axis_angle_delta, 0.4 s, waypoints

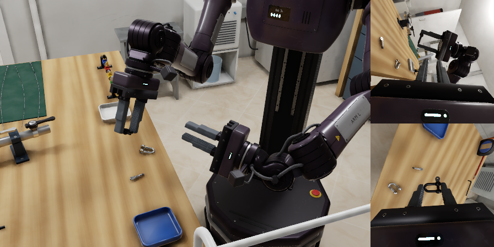R 660 -221 128, 48 -1 -88, 86 -19 48, 39. L 623 -81 138, -2 -99 14, -25 14 96, 19. Camera 1267 219 665, -73 -36 -58, -44 90 1

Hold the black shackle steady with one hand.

right position: -5.2 -2.6 2.9; rotation: -0.58 -0.27 0.77 14.1; gripper: 2.9
left position: -0.2 -5.6 0.7; rotation: 0.23 -0.92 0.31 0.5
